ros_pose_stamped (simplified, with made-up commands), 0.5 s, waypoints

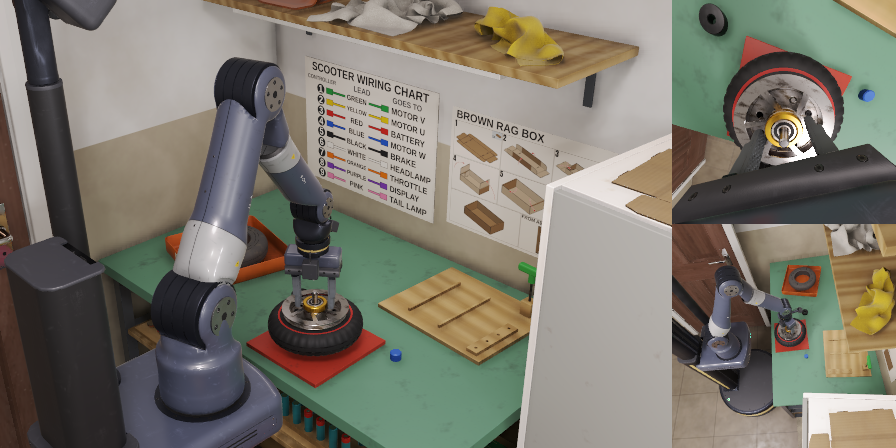R 419 104 113, 1 0 -100, 60 -80 1, 58. Base. Camera -595 -1011 1060, 62 64 -45, 72 -70 -1
pose: {position: {x: 0.4190, y: 0.1036, z: 0.1129}, orientation: {x: 0.948, y: 0.319, z: 0.003, w: 0.002}}
gripper: {position: 0.0578}
base: {forward: 0.0000, left: 0.0000, turn_left: 0.000}

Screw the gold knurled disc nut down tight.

pose: {position: {x: 0.4195, y: 0.1041, z: 0.1127}, orientation: {x: 0.626, y: 0.780, z: 0.004, w: 0.001}}
gripper: {position: 0.0573}
base: {forward: 0.0002, left: -0.0001, turn_left: 0.000}
